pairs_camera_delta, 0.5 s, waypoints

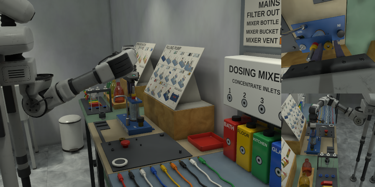R -50 0 1445, 5 97 23, -37 -20 91, 36. Base. Camera 485, -5 -97 -23

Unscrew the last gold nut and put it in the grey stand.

position x=+0 y=+0 z=+0 rotation rx=+3.3 ry=+65.7 rz=+15.2
